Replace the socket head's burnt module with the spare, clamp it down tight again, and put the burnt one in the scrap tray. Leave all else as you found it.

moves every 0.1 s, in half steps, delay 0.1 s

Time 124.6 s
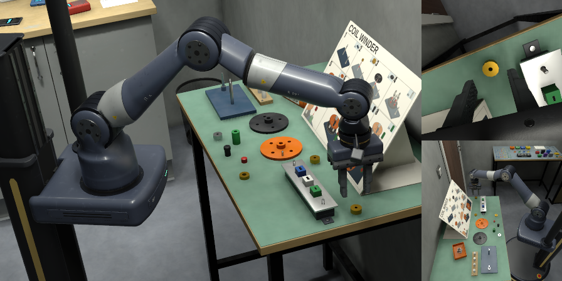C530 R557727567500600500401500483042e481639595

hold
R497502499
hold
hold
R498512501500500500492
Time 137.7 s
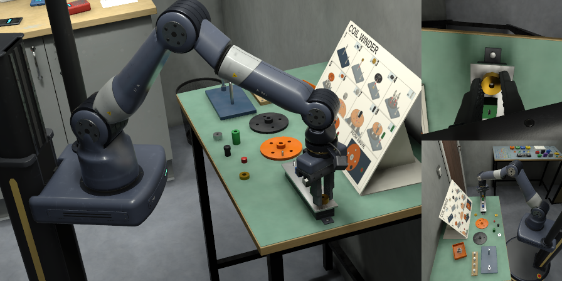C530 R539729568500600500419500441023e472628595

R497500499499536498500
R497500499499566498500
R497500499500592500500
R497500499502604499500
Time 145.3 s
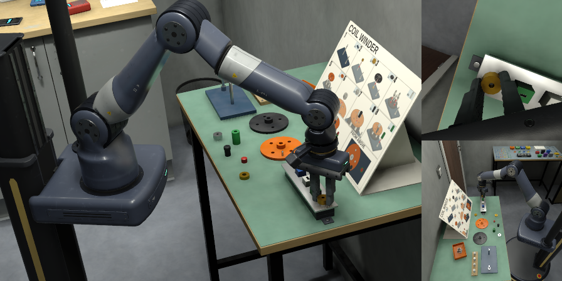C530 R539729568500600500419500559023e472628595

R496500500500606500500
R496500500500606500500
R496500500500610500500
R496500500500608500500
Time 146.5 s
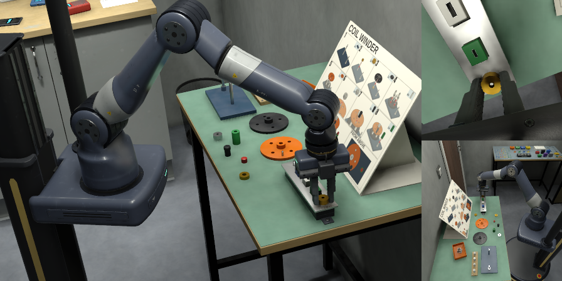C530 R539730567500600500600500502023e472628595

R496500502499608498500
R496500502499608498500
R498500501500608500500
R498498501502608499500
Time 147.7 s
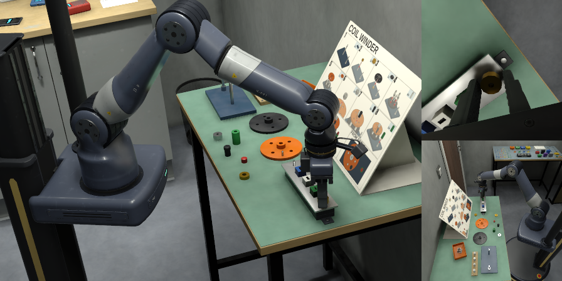C530 R538730568500600500487500401031e472628595

R498500501500434500500
R497498499500408500500
R498498501500396500500
R498498501500394500500
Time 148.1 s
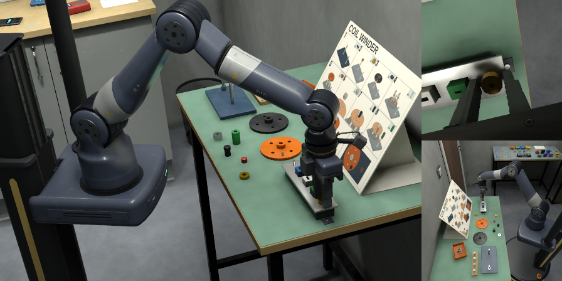C530 R538730568500600500540500408031e472628595

R498498501500392500500
R497498499500392500500
R497498499500392500500
R497500499500392500500
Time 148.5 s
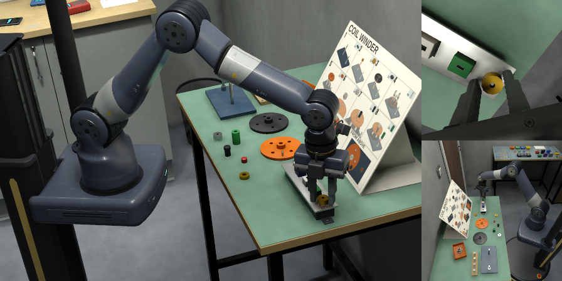C530 R538730568500600500594500465031e471628595

R498500501500394500500
R498498501500392500500
R498498501500392500500
R497498499500394500500
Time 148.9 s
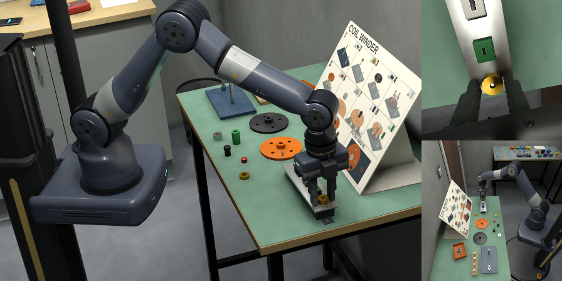C530 R538730568500600500594500534031e471628595

R499498498500392500500
R500498500500392500500
R498500501498392501500
R498500501498394501500
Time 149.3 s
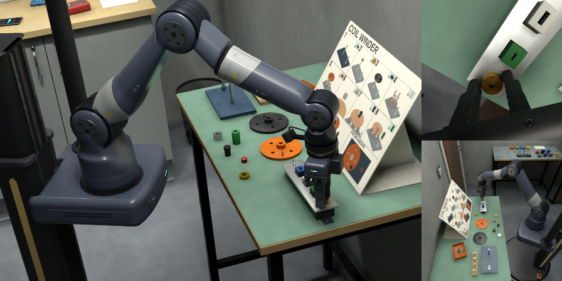C530 R538730568500600500541500591031e472628595

R498498501500394500500
R497498499500394500500
R497498499500392500500
R498498501500392500500
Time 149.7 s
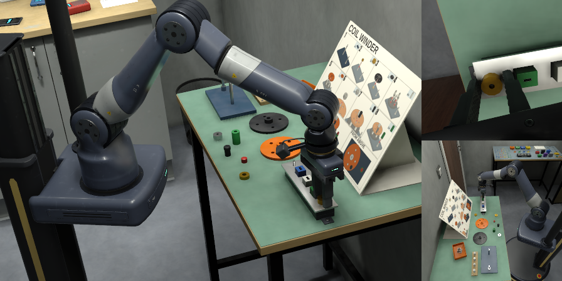C530 R538730568500600500454500589031e472628595

R498498501500392500500
R498498501498396501500
R497498499498420501500
R497498499500448500469
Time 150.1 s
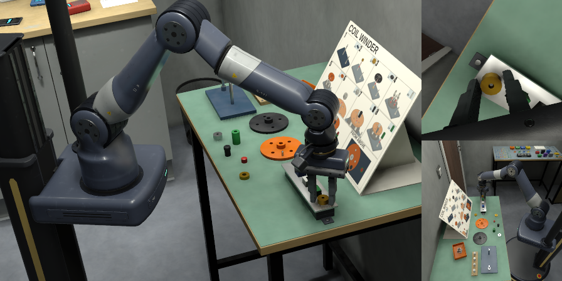C530 R538730568500600500405500532031e472628595

R497498499500474500500
R498498501500490500500
hold
hold
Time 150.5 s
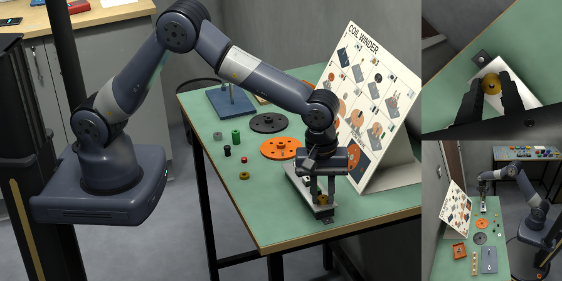C530 R539730567500600500401500515023e472628595

R496500502500516500500
R496500502500536500500
R496500502502568499500
R496500502502594499500
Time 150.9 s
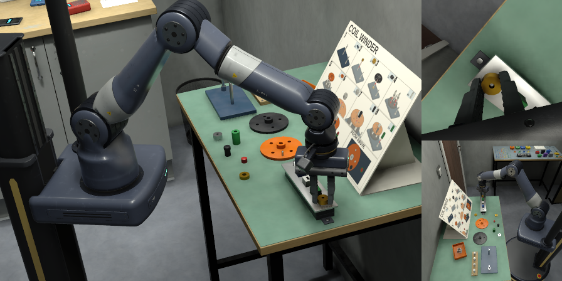C530 R538730567500600500404500527023e472628595

R498500501500608500500
R498500501500608500500
R498500501499610498500
R498500501499608498500
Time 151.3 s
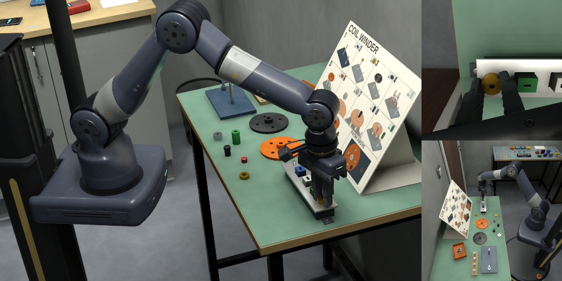C530 R538730568500600500447500585023e472628595

R498500501499606498500
R498500501499608498500
R498500501499608498500
R497500499499608498500
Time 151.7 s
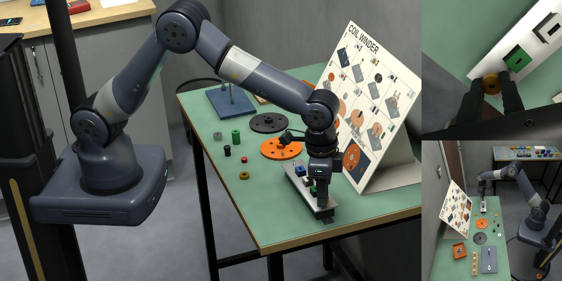C530 R538730568500600500534500594023e472628595

R497500499502608499500
R497500499502608499500
R497500499499606498500
R497500499499608498500
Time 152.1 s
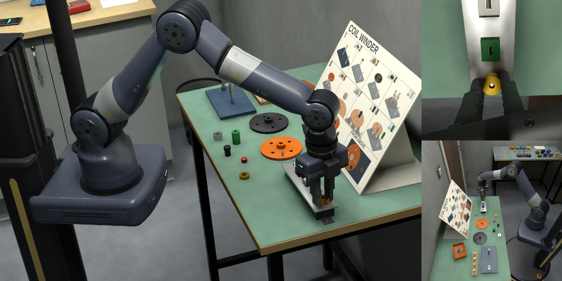C530 R538730568499600500586500550023e472628595

R497500499499606498500
R497500499499608498500
R497500499499608498500
R497500499499610498500
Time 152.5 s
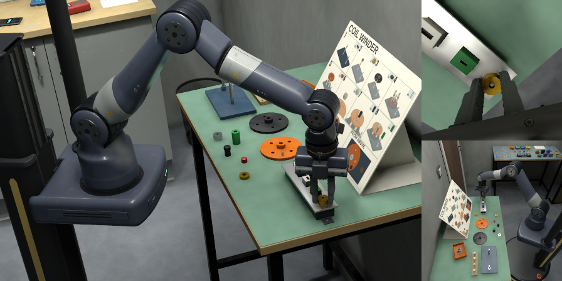C530 R539730568499600500593500464023e472628595

R497500499499608498500
R496500500499608498500
R496500500499606498500
R496500500499604498500
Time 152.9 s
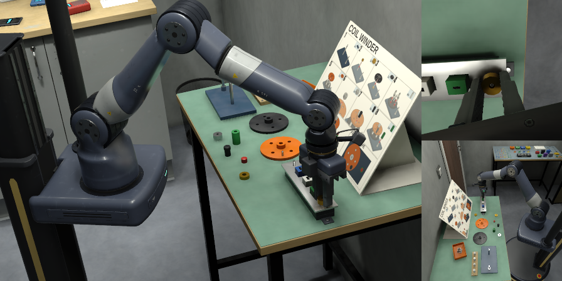C530 R539730568500600500539500408023e472628595

R496500500500580500500
R496500500500552500510
R496500500500528500508
hold
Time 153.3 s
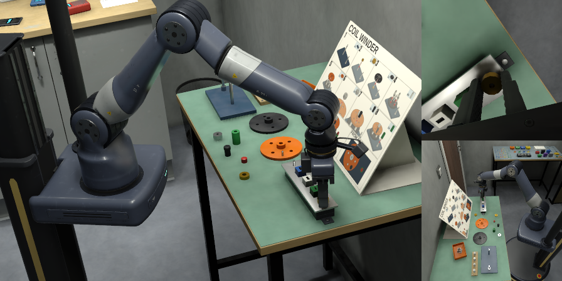C530 R538730568500600500488500401030e472628595

R499498498500488500500
R498498501500464500500
R498498501500434500500
R498498501500406500500
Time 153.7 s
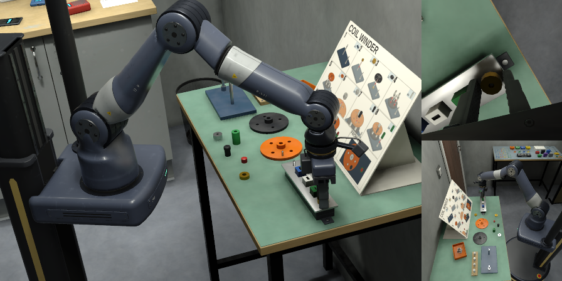C530 R538730568500600500498500400031e472628595

R497498499500396500500
R497498499500392500500
R498498501500392500500
R500498500500394500500
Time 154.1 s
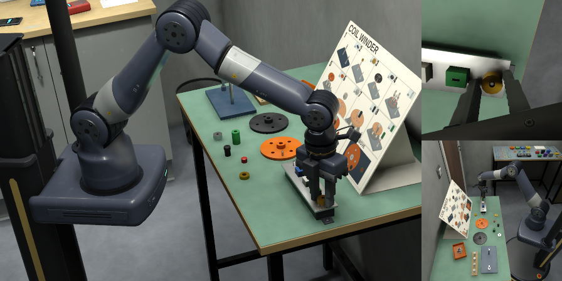C530 R538730568500600500573500431031e472628595

R498498501500392500500
R497498499500392500500
R497498499500392500500
R498498501500394500500
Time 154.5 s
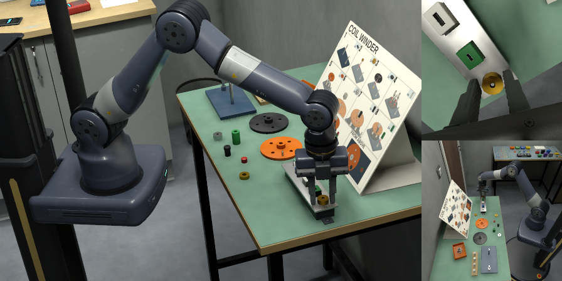C530 R538730568500600500600500505031e472628595

R498500501500392500500
R498498501500392500500
R497498499500394500500
R497498499498394501500
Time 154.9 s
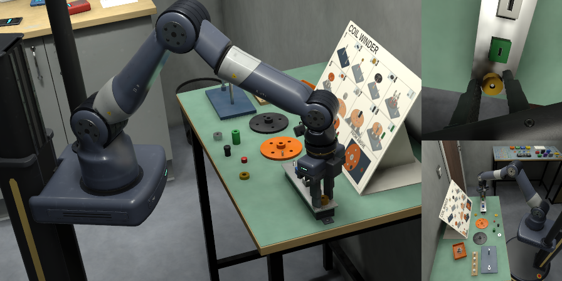C530 R538730568500600500573500568031e472628595

R498500501498394501500
R500498500500392500500
R500498500500390500500
R497498499500392500500
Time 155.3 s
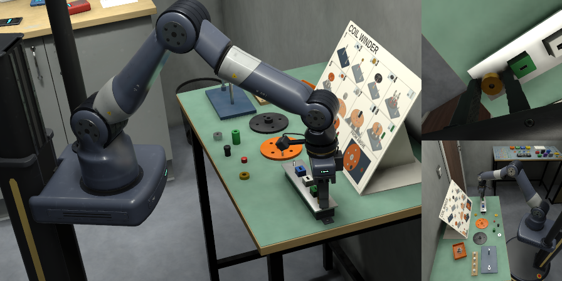C530 R538730568500600500492500600031e472628595

R496500502500394500500
R498498501500394500500
R498498501498392501500
R497498499498398501500
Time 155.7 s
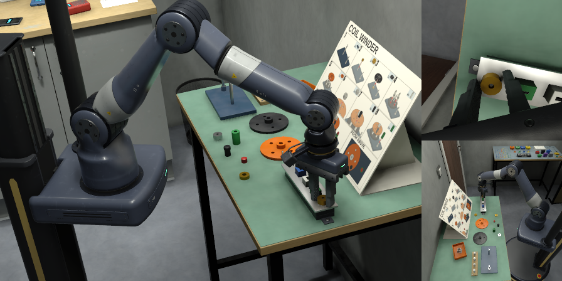C530 R538730568500600500423500564031e472628595

R497498499500422500500
R499498498500450500469
R498500501500474500500
R498500501500488500500
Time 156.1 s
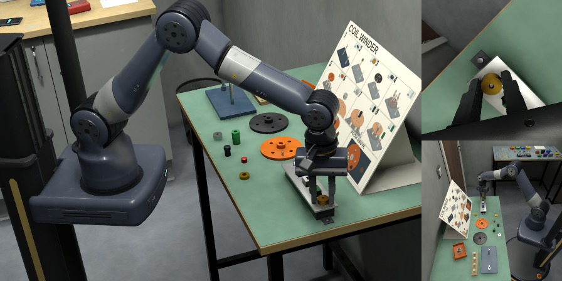C530 R538730567500600500402500520027e472628595

hold
hold
R496500502500516500500
R496500502500536500500
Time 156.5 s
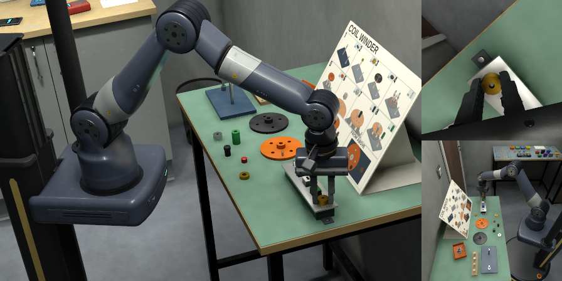C530 R539730567500600500401500516023e472628595

R496500502500564500500
R496500502500588500500
R498500501500600500500
R498500501502602499500
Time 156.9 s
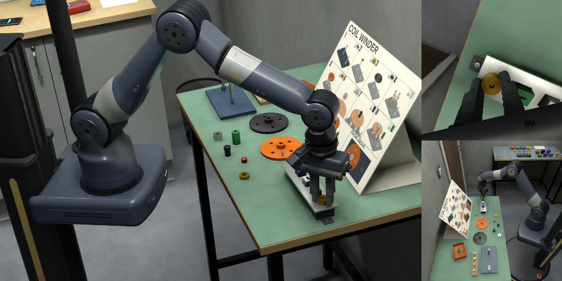C530 R538730568500600500417500555023e472628595

R498500501501602497500
R498500501499600498500
R498500501500600500500
R498500501500598500500
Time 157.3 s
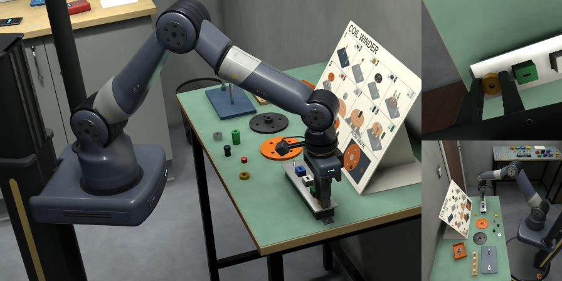C530 R538730568500600500487500599023e472628595

R498500501500600500500
R497500499499602498500
R497500499499600498500
R497500499500600500500
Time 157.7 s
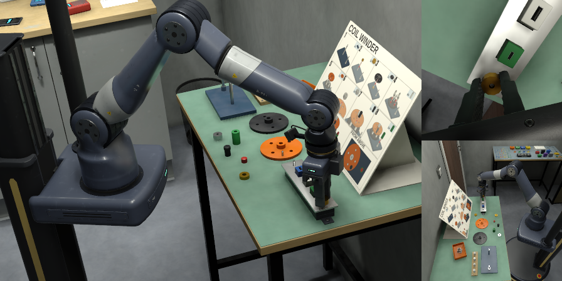C530 R538730568500600500549500587023e472628595

R497500499502600499500
R497500499501602497500
R497500499499600498500
R497500499500596500500
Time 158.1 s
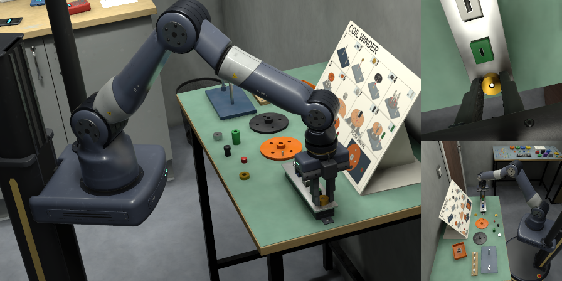C530 R539730568500600500598500522023e472628595

R497500499500576500500
R497500499500552500500
R497500499500538500500
R497500499500534500500
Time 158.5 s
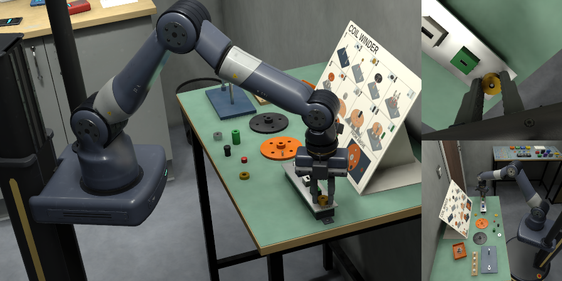C530 R539730568500600500597500475023e472628595

R497500499499532498500
R497500499499532498500
R497500499500532500500
R497500499500534500500
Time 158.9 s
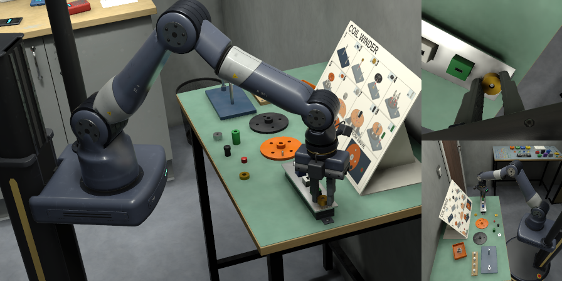C530 R539730568500600500586500449023e472628595

R497500499500534500500
R496500500500532500500
R496500500499524498500
R497498499500498500500
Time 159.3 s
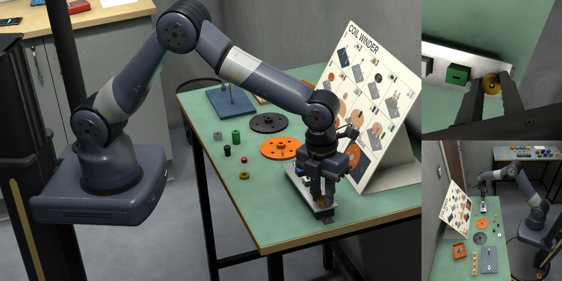C530 R539730568500600500572500431023e472628595

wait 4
R498498501500498500517
hold
hold
hold
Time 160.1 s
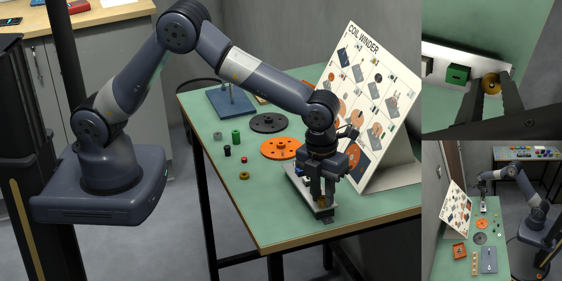C530 R539730568500600500574500432023e472628595

hold
hold
hold
R498486501
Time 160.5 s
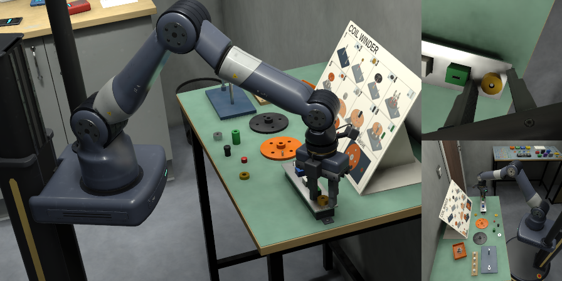C530 R539730568500600500574500433040e472628595

R498466501500498500500
R498454510500484500500
R499454521500462500500
R501462535500438500503
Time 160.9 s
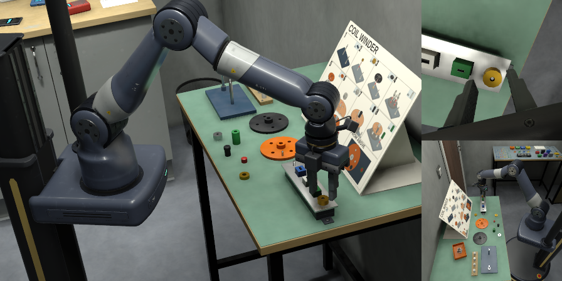C530 R539724568499600500577501437040e470626596

R500470547500418500500
R501478553500404500500
R500486555500400500500
R500492555500400500500
